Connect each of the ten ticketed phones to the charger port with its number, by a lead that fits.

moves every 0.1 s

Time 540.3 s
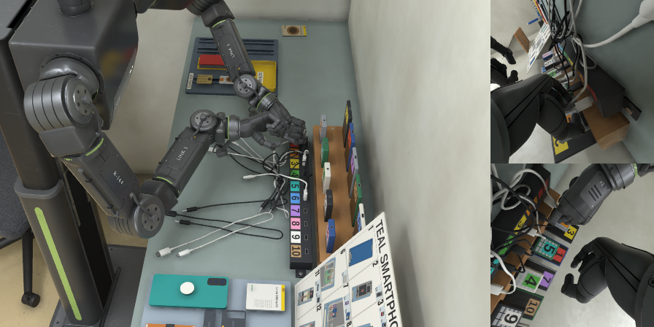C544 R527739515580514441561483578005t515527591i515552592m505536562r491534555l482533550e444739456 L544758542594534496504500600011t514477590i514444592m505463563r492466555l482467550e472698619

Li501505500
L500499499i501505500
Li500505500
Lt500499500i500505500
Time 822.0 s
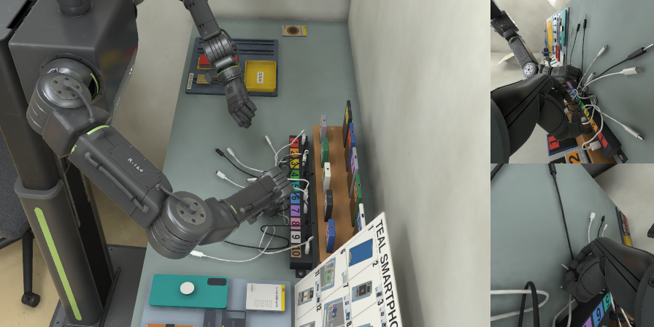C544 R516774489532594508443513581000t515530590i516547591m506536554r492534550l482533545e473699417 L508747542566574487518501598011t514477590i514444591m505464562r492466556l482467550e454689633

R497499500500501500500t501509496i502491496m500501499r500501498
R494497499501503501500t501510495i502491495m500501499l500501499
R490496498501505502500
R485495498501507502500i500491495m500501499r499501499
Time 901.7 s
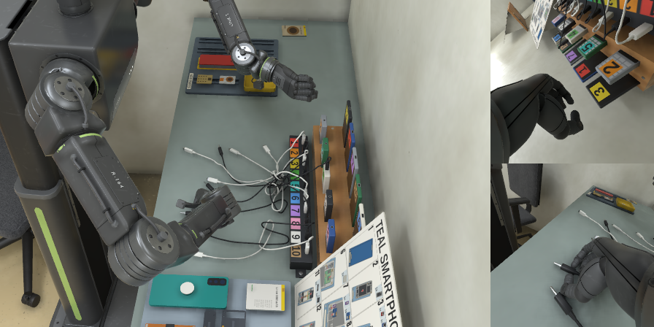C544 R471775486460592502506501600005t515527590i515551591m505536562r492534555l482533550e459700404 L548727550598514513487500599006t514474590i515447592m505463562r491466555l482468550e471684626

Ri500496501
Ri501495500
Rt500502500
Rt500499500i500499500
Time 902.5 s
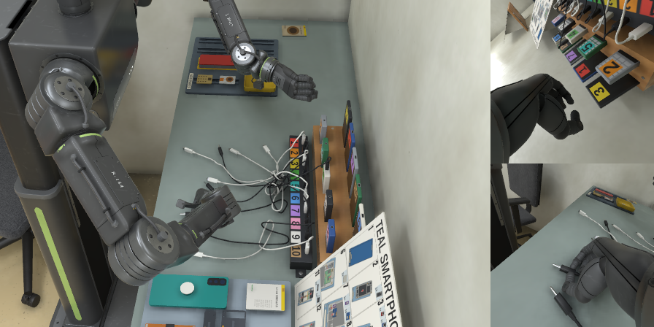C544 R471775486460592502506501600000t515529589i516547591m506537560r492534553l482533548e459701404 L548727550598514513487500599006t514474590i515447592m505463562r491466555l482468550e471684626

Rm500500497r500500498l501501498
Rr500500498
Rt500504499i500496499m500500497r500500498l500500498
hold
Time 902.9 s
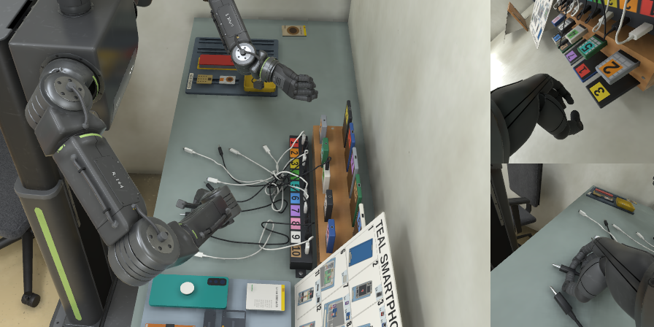C544 R471775485460592502506501600000t515529589i516547591m506537557r492534551l482534546e459700404 L549727550598514513487500599006t514474590i515447592m505463562r491466555l482468550e471683626

Rm500500497r500500498l500500498
Rt501505498i501495498r500500498
R499497499t501506497i501494497l500501498
R499494499t501507497m500501498r500501498
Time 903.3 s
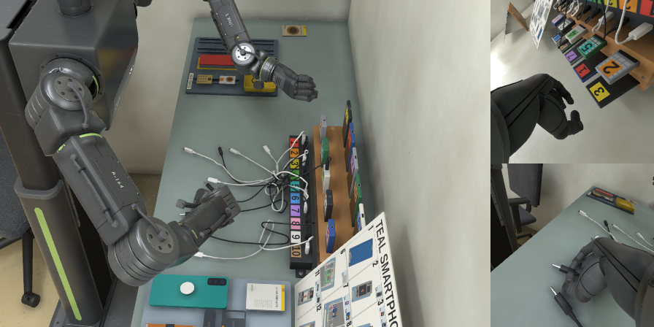C544 R471775485460591502506501600000t515529590i516547591m506537554r492534549l482534544e459700404 L549727550598514513487500599006t514474590i515447592m505463562r491466555l482468550e471684626

R499488500i501493496
R499482500t501505499i501495498l500501499
R500473501t500503499i500497499r500501500
R502466502500500498500m500500502l500500501
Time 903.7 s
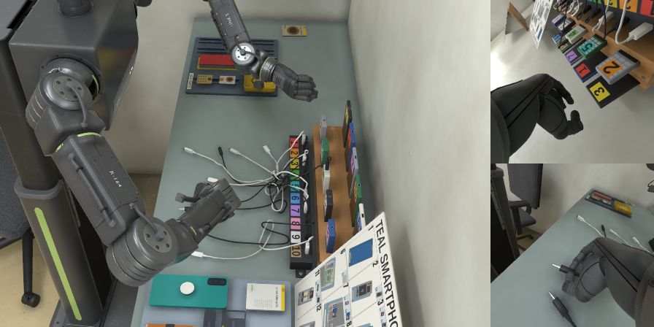C544 R471768486460592502506501600000t515529590i515547592m506538553r492535547l482535543e459698402 L548727550598514513487500599006t514474590i515447592m505463562r491466555l482468550e471683626

R508461507500500491500r500501501
R515461512499500484500i501496498
R521467516499500479500m500500501e512481500
R524473518499500477500r500500501
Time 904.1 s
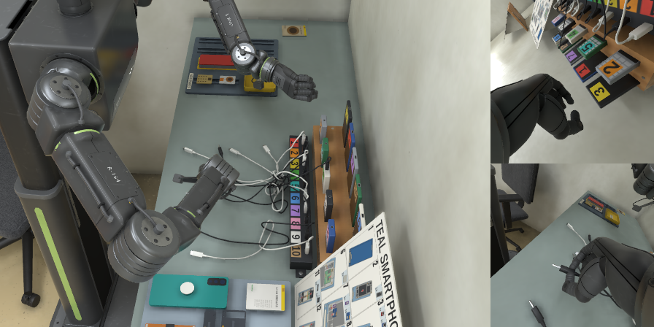C544 R477757489476597501506501600000t515529590i516547592m506538555r492536548l482535544e461692400 L548727550598514513487500599006t514474590i515447592m505463562r491466555l482468550e471684626

R524478519499500476500
R524480519499500476500
R524481519499500475500
R525482518499500475500
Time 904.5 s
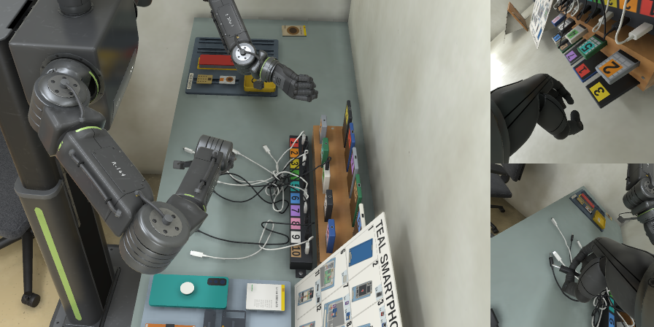C544 R485751495500600500506500600000t515529590i516547592m506538555r492536549l482535544e465690403 L549727550598514513487500599006t514474590i515447592m505463562r491466555l482468550e471684626

R525482518499500475500
R524482519498500475500
R524482519498500475500t501505498i501495497r500500499
R524482519499499475500m500500499l501500499
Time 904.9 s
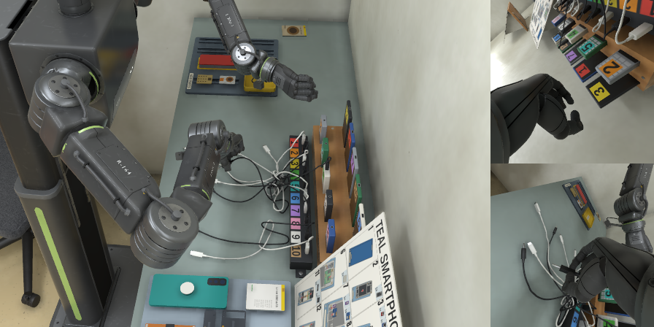C544 R495745502531595498506501600000t515529590i516547592m506538555r492536549l482535544e468692407 L549727550598514513487500599006t514474590i515447592m505463562r491466555l482468550e471684626

R525482519499499475500t501506497i501494496r499500498
R525483518499500475500t501507497i501493496m500500498l500500499
R525483518499500475500r500501499
R525483518499500475500
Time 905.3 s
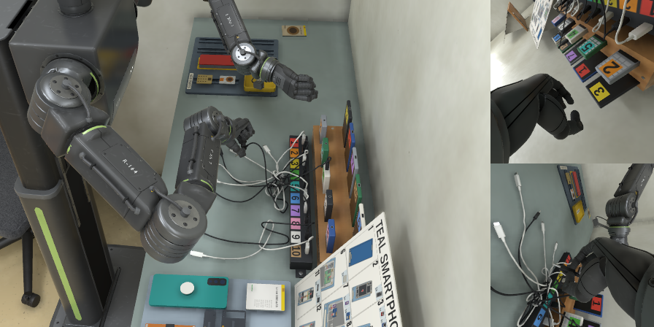C544 R504739508555583497505500600000t515530590i516547592m506538553r491536547l481535543e471695412 L549727550598514513487500599006t514474590i515447592m505463562r491466555l482468550e471684626

R526483518498500475500
R528484518498500474500
R532485518499500474500
R537487517499500475500
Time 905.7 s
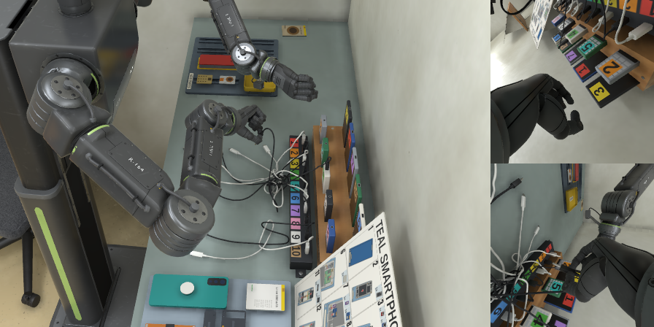C544 R515733514577564496505500600000t515530590i516547592m506537553r492536547l481535543e474699418 L549727550598514513487500599006t514474590i515447592m505463562r491466555l482468550e471684626

R545490516499499476500e509507519
R552493515498499477500e511505521
R559498512498499480500e511503521
R562502508499500484500e510503521
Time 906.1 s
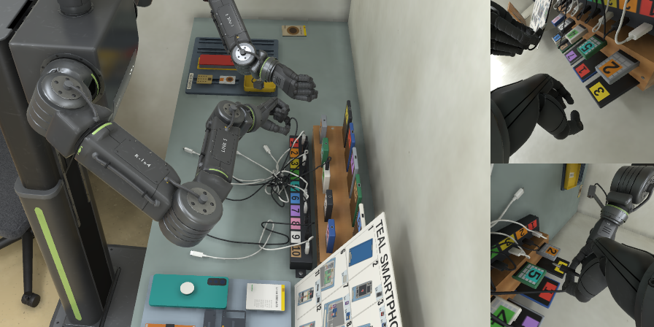C544 R533731519590543495505501600000t515530590i516547592m506537553r492536547l481535543e478701425 L549727550598514513487500599006t514474590i515447592m505463562r491466555l482468550e471684626

R560507503500500490500
R553509499
R543509497
R532507497
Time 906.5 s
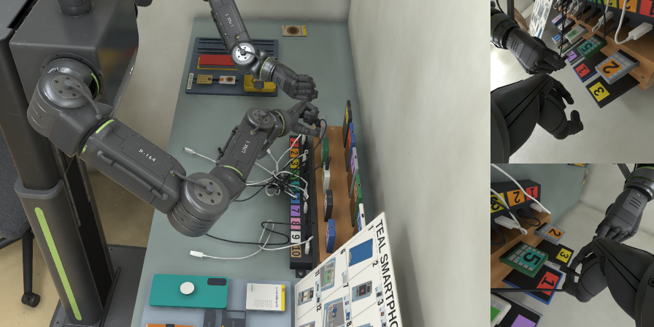C544 R550733520593538495505500600000t515530590i516547592m506537553r492536547l481535543e480701431 L549727550598514513487500599006t514474590i515447592m505463562r491466555l482468550e471683626

R519504498
R508502498
Rt501505498i501495497
Rt501503499i500497498
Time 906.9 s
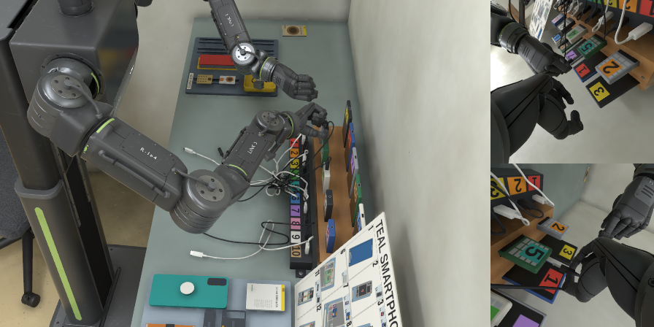C544 R554734520592538495505500600000t515530590i516547592m506537553r492536547l481535543e481701433 L549727551598514513487500599006t514474590i515447592m505463562r491466555l482468550e471683626

Rm500500501r500499501l501500501
R499499499m500500502
Rt500503499
hold
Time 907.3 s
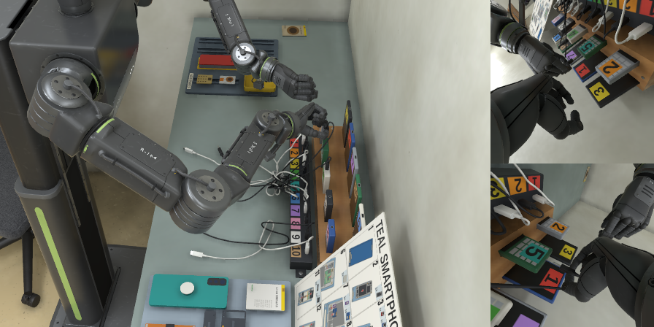C544 R554734520592538495505500600000t515529590i515547591m506537554r492535548l482535544e481701432 L549727551598514513487500599006t514474590i515447592m505463562r491466555l482468550e471683626

R499498499
hold
hold
hold
R500500499500500498500
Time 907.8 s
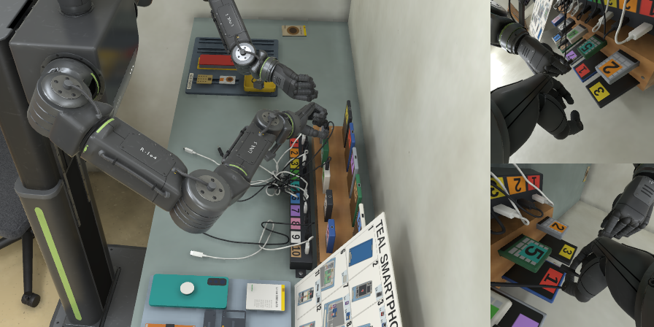C544 R554734520592538495505500600000t515529590i515547591m506537555r492535548l482535544e481701432 L549727551598514513487500599006t514474590i515447592m505463562r491466555l482468550e471683626

R500501499500500497500
R500503499500500496500
R500505499500500496500
R499506499
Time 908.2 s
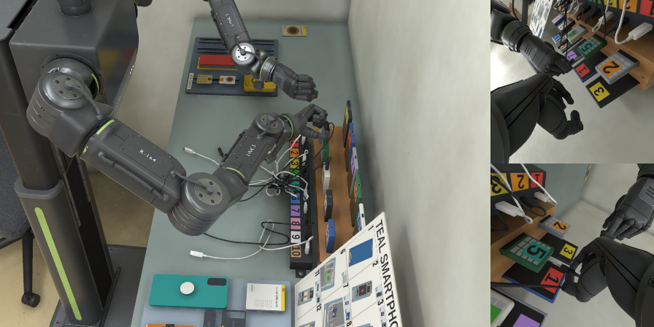C544 R555735520594534495505500600000t515529590i515547591m506537555r492535548l482535544e480703433 L549727550598514513487500599006t514474590i515447592m505463562r491466555l482468550e471683626

R499505499
hold
R499501499
hold
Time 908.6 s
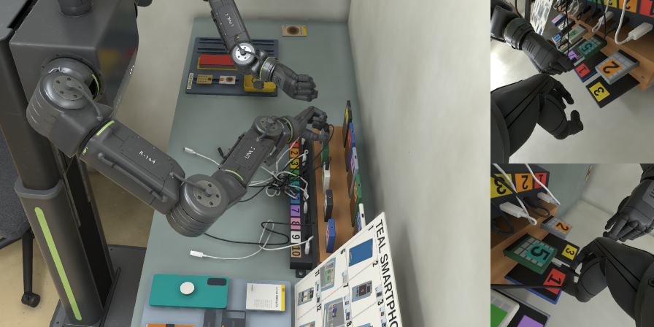C544 R555736519594533495505500600000t515529590i515547591m506537555r492535548l482535544e479705433 L549727551598514513487500599006t514474590i515447592m505463562r491466555l482468550e471683626

hold
R498500499500500499500
R498501499
R498502499501500499500
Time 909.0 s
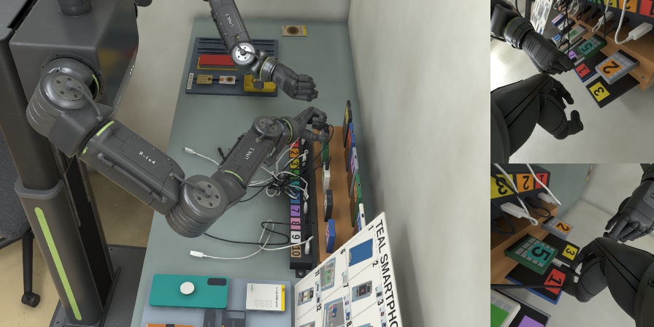C544 R554736519594533495505500600000t515529590i515547591m506537555r492535548l482535544e479705433 L549727551598514513487500599006t514474590i515447592m505463562r491466555l482468550e471683626

hold
R499502499
R499502499
R499502499
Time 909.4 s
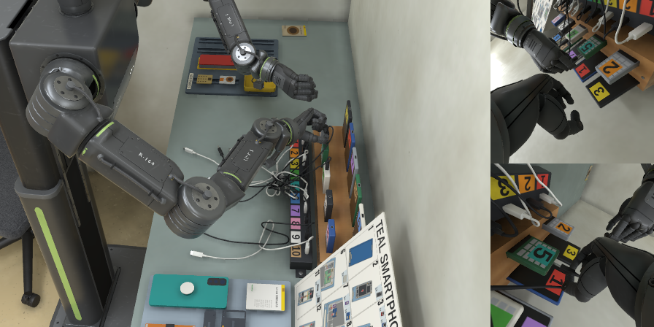C544 R554737519594533496505499600000t515529590i515547591m506537555r492535548l482535544e478707433 L549727551598514513487500599006t514474590i515447592m505463562r491466555l482468550e471683626

R499502499
hold
hold
hold
Rt500505498i501495498m500500501r500500501l500499501
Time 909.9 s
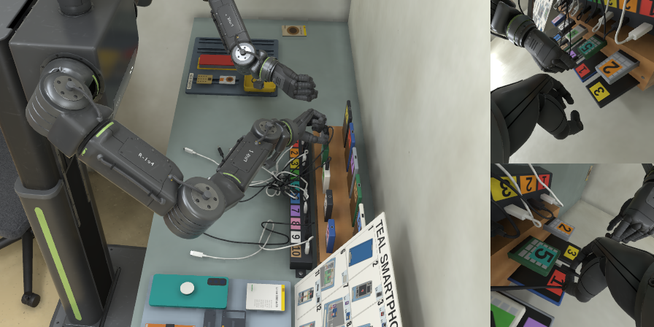C544 R554738519594533496505499600000t515529590i515547591m506537555r492535548l482535544e478707433 L548727551598514513487500599006t514474590i515447592m505463562r491466555l482468550e471683626

Rt501509496i502491496
R500501499t502514492i503487492
R500502499m500500499r499500499l500501499
R500503499t502516491i502484489m500500498
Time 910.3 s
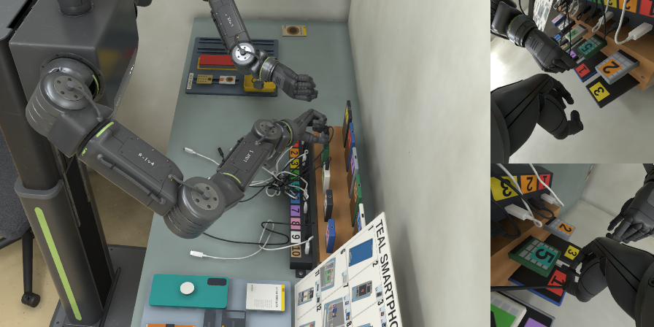C544 R555738519594532496505499600000t514531590i515547592m506537555r492535549l482534544e478707434 L548727551598514513487500599006t514474590i515447592m505463562r491466555l482468550e471683626

R499503499t503518488i504482486r500501498
R498504498t504520486i505480484l500500499
R498505498t504523483i505478481m500500499l500500499
R499505498t505524482i506477479
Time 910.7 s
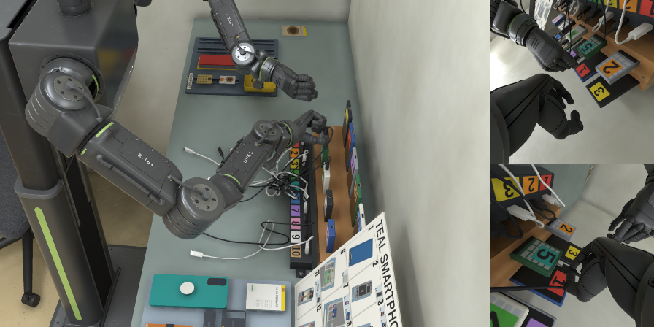C544 R554739519594532496505499600000t514531590i516547592m506537553r492536547l482535543e478708434 L548727551598514513487500599006t514474590i515447592m505463562r491466555l482468550e471683626

R499506497t505525480i506476477
R499505497
R498506497
R499506497
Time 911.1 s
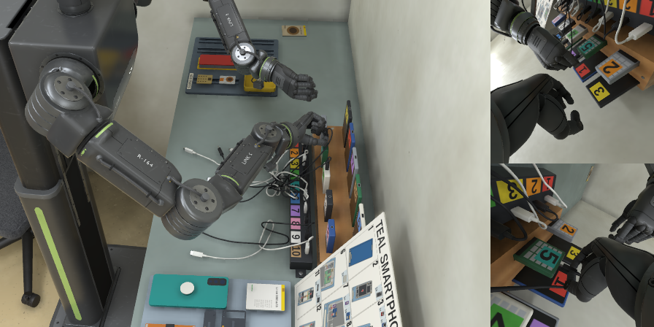C544 R554740519595532496505499600000t514532589i515547592m506537553r492536547l482535543e477709434 L548727551598514513487500599006t514474590i515447592m505463562r491466555l482468550e471683626

R499507496
R500507496
R500508496
R500508496t507523482i507474476
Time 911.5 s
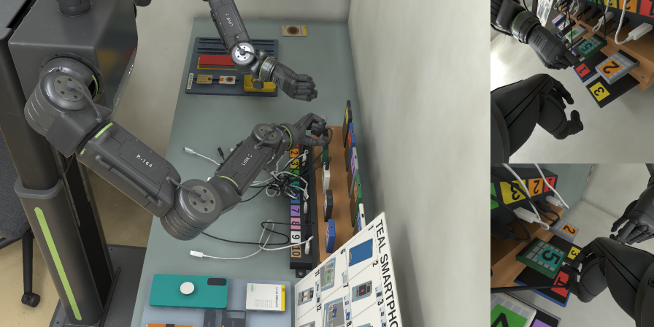C544 R554741519595532496505499600000t512533588i515548592m506537553r492536547l482535543e477709434 L548727551598514513487500599006t514474590i515447592m505463562r491466555l482468550e471684626

R499509496
Rt508524481i507473477
R499507496499500500500
hold
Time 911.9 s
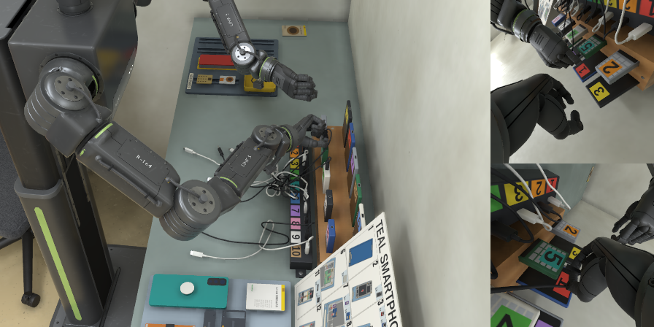C544 R554742519595532496505499600000t511534588i515548592m506537553r492536547l482535543e476710434 L548727551598514513487500599006t514474590i515447592m505463562r491466555l482468550e471684626

R499505497
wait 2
R499502498
R499499499t508523482i507473477
R499498499t506517488i505479484m500500502r500499501l500500501
Rt503504497i501493495m500499506r500498505l500499503
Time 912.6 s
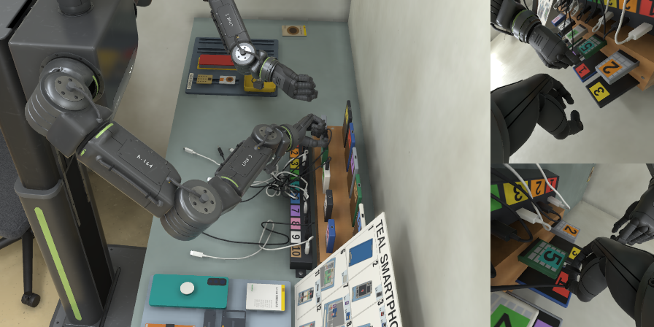C544 R555741519595532496505499600000t513533589i515548591m506537553r492536547l481535543e477709434 L549727551598514513487500599006t514474590i515447592m505463562r491466555l482468550e471684626

Rt502493502i499505500m500499507r500499505l501498506
Rt502492502i499507500r500499504
R499500499t502492502i499507500m500501503
Ri500504500m500500502r500500502
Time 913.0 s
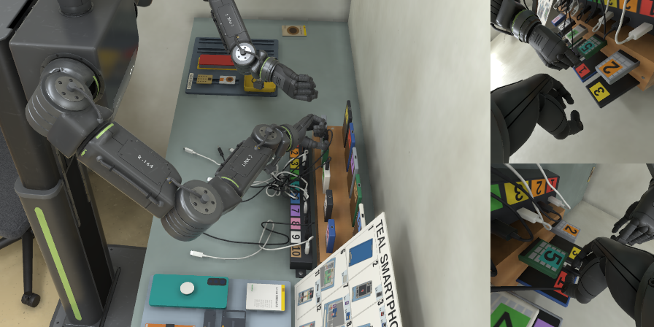C544 R554741518595532496505500600007t515526590i515554591m506537560r492534553l482533549e477709434 L549727550598514513487500599006t514474590i515447592m505463562r491466555l482468550e471683626

Rt500499500i500501500m500500502l500500501
R499498500i500499500r500500502l500500501
R498495500500500498500l500500501
R498491501500500496500
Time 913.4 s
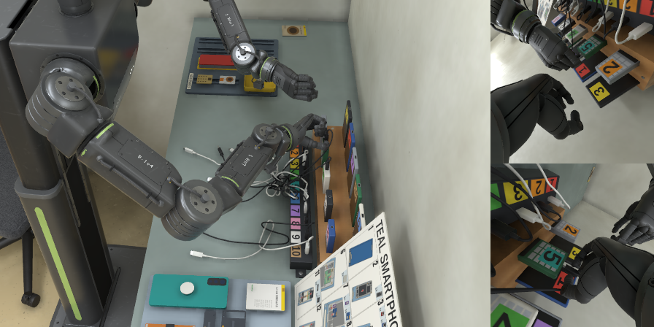C544 R555741519595532496505500600009t515525590i515555591m506536562r492534555l482533550e477709434 L549727551598514513487500599006t514474590i515447592m505463562r491466555l482468550e471683626

R497489501499500494500r500499501
R497488501499500494500e501499500
R497491501
hold
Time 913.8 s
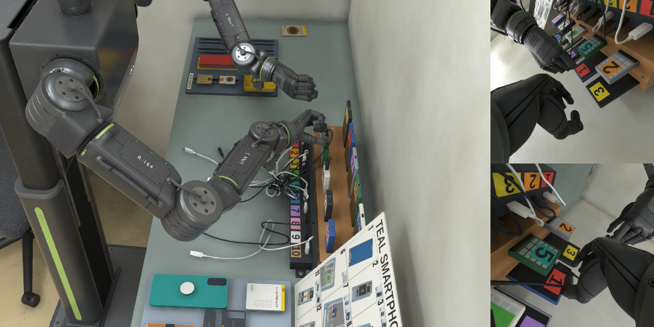C544 R554737519596526495505500600008t515525590i515554591m506536562r492533556l482533550e477709434 L548727551598514513487500599006t514474590i515447592m505463562r491466555l482468550e471683626

R499498500500500499500
R499499499
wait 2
R500499498
R501499497t500502500i500498500
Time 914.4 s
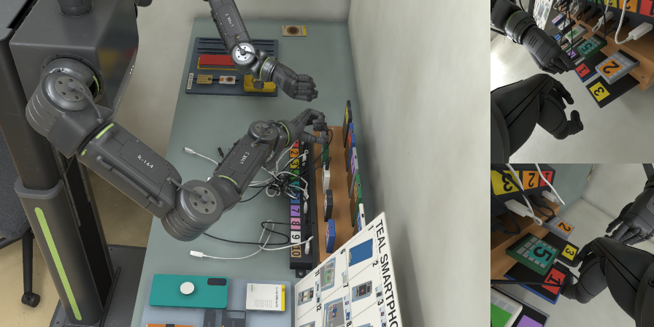C544 R554737519597526495505500600008t515525590i515554591m506536562r492533556l482533550e477709434 L549727551598514513487500599006t514474590i515447592m505463562r491466555l482468550e471683626

Rt500504500i501495500
hold
Ri501495500
Rt500502500i500495500
